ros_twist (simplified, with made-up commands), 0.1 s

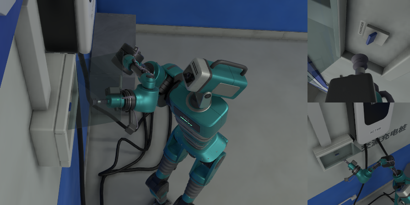R 503 -75 1584, 86 -38 34, 7 -58 -81, 40. Camera 967 507 2553, -49 -38 -79, -69 72 8

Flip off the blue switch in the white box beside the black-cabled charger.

twist: {linear: {x: 0.101, y: -0.050, z: 0.055}, angular: {x: 0.03, y: -0.03, z: 0.04}}
gripper: {position: 0.040}
